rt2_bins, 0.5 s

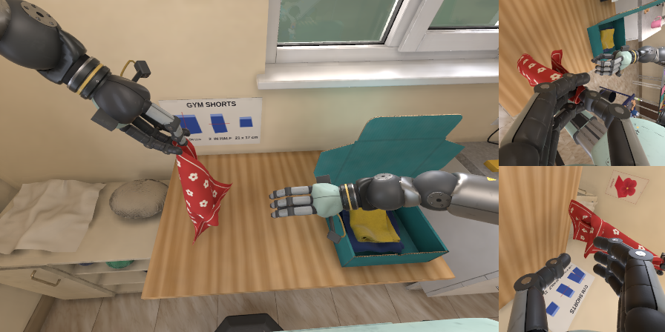R 397 -99 260, 16 88 -44, -33 47 82, 33, tips 0 -25 145, 23 25 146, 0 25 146, -23 24 147. L 448 115 450, 0 -62 -79, -36 -73 57, 0, tips 0 2 144, 23 1 144, 0 -12 150, -23 3 144. Base. Camera 132 -5 719, 66 -4 -75, -6 -100 0

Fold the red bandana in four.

0 127 127 139 132 199 95 195 128 129 128 128 127 128 128 127 128 128 128 128 131 132 128 142 64 40 255 128 128 128 128 128 128 128 128 128 128 128 128 128 128 128
